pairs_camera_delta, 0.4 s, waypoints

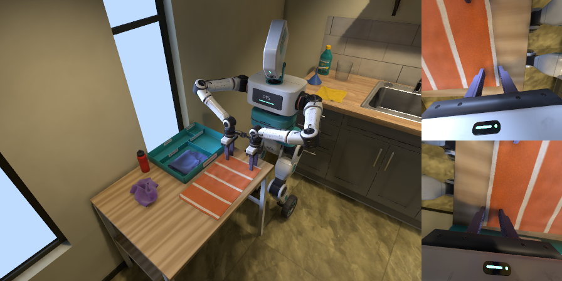R 123 102 1667, 4 81 58, -60 49 -64, 41. L 263 159 1579, 3 81 59, 60 -48 64, 41. Base. Camera 1132, -7 -78 -62

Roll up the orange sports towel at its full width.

R: position x=-3 y=+5 z=-1 rotation rx=+0.4 ry=+0.3 rz=+0.0 grip=-13 | L: position x=-3 y=+5 z=-1 rotation rx=+0.4 ry=+0.2 rz=-0.4 grip=-14 | base forward=+0 left=+0 turn_left=+0.0
